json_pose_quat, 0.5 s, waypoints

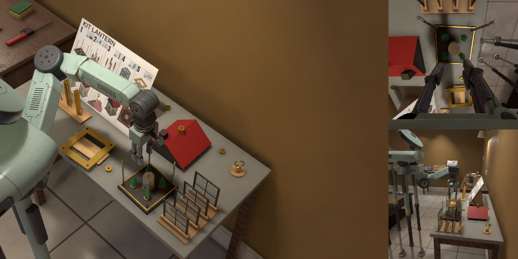R 533 -205 176, 0 1 -100, -99 15 0, 43. Base. Camera -303 -812 1504, 59 30 -75, 54 -84 8
{"arm": {"position": [0.533, -0.205, 0.176], "rotation": [0.004, -0.650, 0.760, 0.002], "gripper": 0.043}, "base": [0.000, 0.000, 0.000]}

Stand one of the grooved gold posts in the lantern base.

{"arm": {"position": [0.567, -0.082, 0.231], "rotation": [0.005, -0.703, 0.712, 0.003]}}
